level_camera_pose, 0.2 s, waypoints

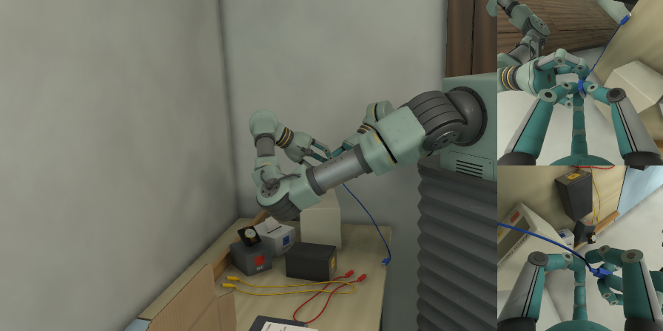R 242 364 1265, -64 73 -22, -70 -68 -22, 6, tips 0 0 124, 14 8 132, -14 8 132. L 212 317 1257, 78 58 24, -37 73 -58, 6, tips 0 13 149, 9 -5 148, -6 -7 147. Base. Camera 625, -2 24 97, 100 8 0
R560591566436573478430432478006t500500500i500500500m500500500 L553579564578558524463573442006t500500500i500500500m500500500 B500500500

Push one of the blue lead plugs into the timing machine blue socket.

R560591566436573478430432478033t500479509i509504500m492504500 L553579564578558524463573442000t500478488i498513496m501510497
